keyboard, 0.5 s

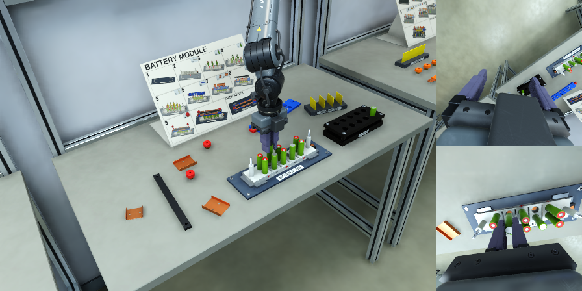R 103 653 869, 0 100 0, 84 0 55, 17. L 544 398 764, 0 100 0, -95 0 31, 94. Base. Camera 747, -5 59 80, 100 8 0

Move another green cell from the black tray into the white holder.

R> a1 f6 x17
